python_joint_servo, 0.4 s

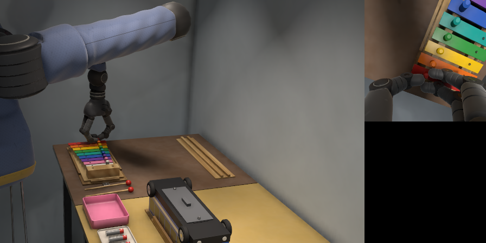R joints 100 3 -113 99 -67 7 14, 661 167 36, -1 0 -100, -99 15 1, 0, tips 0 -13 158, 15 16 160, -15 1 155. Torso joints 651. Base. Camera -525 -1239 719, 74 60 -31, 65 -76 6
arm.servo_j([1.744, 0.047, -1.965, 1.723, -1.169, 0.115, 0.241])
arm.gripper.move(0.000)
arm.move_thumb(0.000, -0.013, 0.158)
arm.move_index(0.015, 0.016, 0.160)
arm.move_middle(-0.015, 0.001, 0.155)
torso.move(0.651)
base.move(0.000, 0.000, 0.000)

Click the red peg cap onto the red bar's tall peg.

arm.servo_j([1.779, 0.052, -1.955, 1.742, -1.173, 0.143, 0.253])
arm.gripper.move(0.015)
arm.move_thumb(0.000, -0.020, 0.158)
arm.move_index(0.015, 0.020, 0.160)
arm.move_middle(-0.015, 0.016, 0.158)
